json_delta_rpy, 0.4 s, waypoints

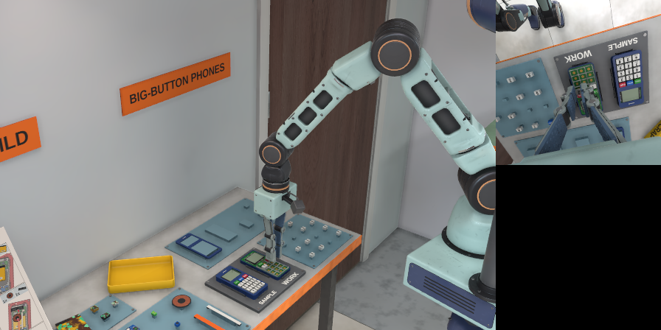R 409 258 49, 0 0 -100, -17 98 0, 12. Base. Camera -467 1121 898, 67 -59 -44, -66 -75 0

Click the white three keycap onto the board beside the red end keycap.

{"arm": {"position": {"x": 0.3, "y": -0.6, "z": -7.5}, "grip": 0.00}, "base": {"forward": 0.1, "left": 0.1, "turn_left": 0.0}}
